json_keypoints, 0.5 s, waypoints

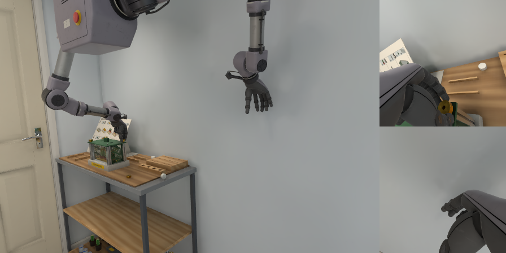R 487 -387 366, 0 0 -100, 100 0 0, 96, tips 15 -12 123, 26 105 124, 5 106 125, -16 106 122, -40 102 103. L 341 416 179, -1 0 -100, -83 -56 1, 19, tips 15 -29 124, 22 -64 125, 5 -63 125, -12 -43 56, -28 -40 51. Base. Camera -472 -865 453, 74 66 -14, 66 -75 -4
{"right": {"points": [486.6, -386.6, 485.8, 428.5, -386.5, 365.9, 544.5, -386.5, 365.8], "thumb": [15.0, -12.1, 123.1], "index": [25.9, 105.4, 124.4], "middle": [5.0, 106.3, 125.3], "ring": [-16.1, 106.2, 121.7], "little": [-39.7, 102.0, 103.2]}, "left": {"points": [342.3, 415.5, 299.5, 324.9, 404.9, 179.6, 357.4, 426.9, 179.3], "thumb": [15.2, -29.2, 124.2], "index": [22.0, -63.7, 125.1], "middle": [5.0, -63.2, 125.5], "ring": [-11.8, -42.8, 55.5], "little": [-27.7, -39.8, 50.7]}, "base": [0.0, 0.0, 0.000]}

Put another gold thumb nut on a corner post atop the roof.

{"right": {"points": [486.8, -386.5, 485.8, 428.8, -386.5, 365.8, 544.8, -386.5, 365.8]}, "left": {"points": [340.6, 416.3, 300.4, 328.9, 421.2, 180.4, 351.2, 411.1, 180.3], "thumb": [16.1, -42.5, 120.3], "index": [22.0, -56.7, 123.1], "middle": [5.0, -56.2, 122.4], "ring": [-11.6, -42.4, 55.5], "little": [-27.5, -39.9, 50.6]}}
